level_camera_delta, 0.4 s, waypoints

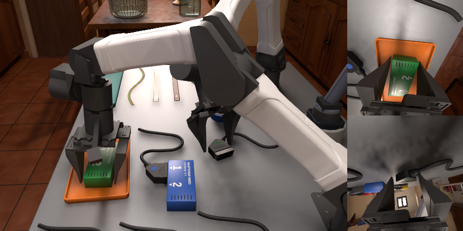R 98 443 604, 23 73 -64, 95 -2 32, 62. L -159 440 488, -6 100 -7, -100 -6 -1, 67. Camera 459, 0 51 86, 100 1 0

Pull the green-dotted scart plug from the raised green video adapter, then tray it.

R497485516503499500513 L506480498500500500508
